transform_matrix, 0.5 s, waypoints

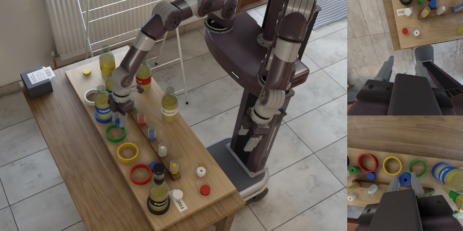R 607 -61 179, 17 7 -98, 28 -96 -2, 32. L 305 346 336, 19 -8 -98, -35 -94 1, 60. Base. Camera 985 925 1478, -35 -54 -77, -86 51 4
right matrix: 0.944 0.284 0.169 0.607 0.276 -0.959 0.067 -0.061 0.181 -0.016 -0.983 0.179; gripper: 0.032
left matrix: 0.917 -0.350 0.189 0.305 -0.342 -0.937 -0.078 0.346 0.204 0.007 -0.979 0.336; gripper: 0.060
base: 0.000 0.000 0.000

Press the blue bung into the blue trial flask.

right matrix: 0.981 0.089 0.175 0.609 0.086 -0.996 0.024 -0.185 0.176 -0.008 -0.984 0.253; gripper: 0.000
left matrix: 0.917 -0.350 0.189 0.305 -0.342 -0.937 -0.077 0.346 0.204 0.006 -0.979 0.336
